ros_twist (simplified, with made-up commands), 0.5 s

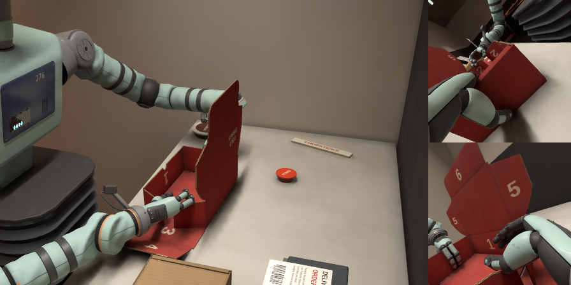R 431 43 872, -5 97 -22, 97 10 23, 24, tips 13 22 105, 18 57 106, 4 59 106. L 438 264 819, -2 -26 -97, 5 97 -26, 8, tips 12 -28 104, 17 -48 105, 3 -49 105. Base. Camera 783 -838 1467, -26 86 -44, 96 29 0

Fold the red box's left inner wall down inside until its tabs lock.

right_twist: {linear: {x: -0.001, y: 0.000, z: 0.000}, angular: {x: 0.00, y: 0.00, z: 0.00}}
right_gripper: {position: 0.026}
right_thumb: {thumb_x: 0.000, thumb_y: 0.000, thumb_z: 0.000}
right_index: {index_x: 0.000, index_y: 0.000, index_z: 0.000}
right_middle: {middle_x: 0.000, middle_y: 0.000, middle_z: 0.000}
left_twist: {linear: {x: 0.000, y: -0.001, z: -0.018}, angular: {x: 0.00, y: -0.01, z: 0.00}}
left_gripper: {position: 0.000}
left_thumb: {thumb_x: 0.000, thumb_y: 0.000, thumb_z: 0.000}
left_index: {index_x: 0.000, index_y: 0.000, index_z: 0.000}
left_middle: {middle_x: 0.000, middle_y: 0.000, middle_z: 0.000}
cmd_vel: {linear: {x: 0.000, y: 0.000}, angular: {z: 0.000}}
